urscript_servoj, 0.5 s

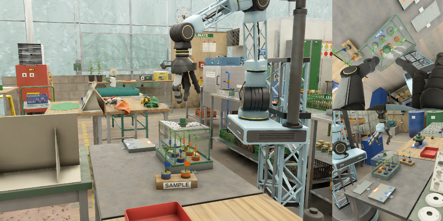R joints -84 3 -52 116 1 64 148, 462 256 301, -2 -4 -100, -45 -89 5, 43, tips 0 -34 176, 30 124 157, 0 32 178, -30 125 157. Torso joints 468. Base. Camera 549 1517 451, -1 -99 -16, -100 1 -1
servoj([-1.4659, 0.0517, -0.9104, 2.0263, 0.0131, 1.1200, 2.5858])
rq_move(183)
set_thumb([0.000, -0.034, 0.176])
set_index([0.030, 0.124, 0.157])
set_middle([0.000, 0.032, 0.178])
set_ring([-0.030, 0.125, 0.157])
set_torso([0.468])
set_base([0.000, 0.000, 0.0000])

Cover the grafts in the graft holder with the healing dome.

servoj([-1.4667, 0.0362, -0.9020, 2.0007, -0.0009, 1.1595, 2.5999])
rq_move(182)
set_thumb([0.000, -0.035, 0.176])
set_base([0.000, 0.000, -0.0002])
